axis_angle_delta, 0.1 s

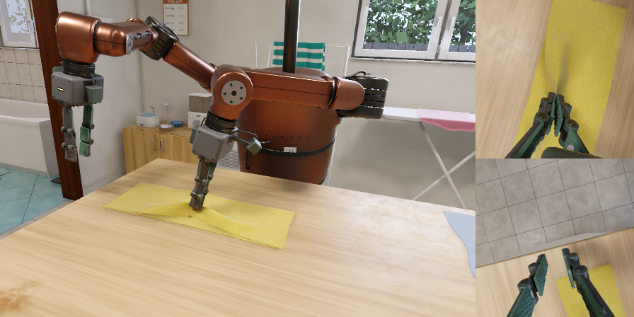R 772 -363 127, 0 -17 -99, -100 0 0, 30. L 741 -58 42, 1 -28 -96, -100 -1 0, 2. Camera 1318 233 366, -89 -31 -33, -34 94 4

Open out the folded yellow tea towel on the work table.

right position: 0.0 0.0 0.0; rotation: -0.75 -0.38 0.54 0.1
left position: -1.1 0.0 1.8; rotation: -0.02 1.00 -0.04 0.2; gripper: 0.0
